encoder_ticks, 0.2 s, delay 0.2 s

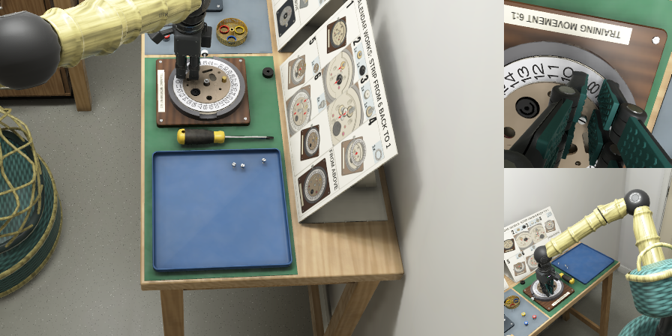R joints 140 36 33 113 -57 -60 -117, 675 -224 55, -2 0 -100, 28 96 0, 13. Torso joints 556. Camera 477 -1299 1396, 18 50 -85, 97 -23 7
3645,2460,2421,3333,1400,1365,716,13,556

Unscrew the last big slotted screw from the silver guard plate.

3647,2453,2413,3330,1413,1372,759,14,556
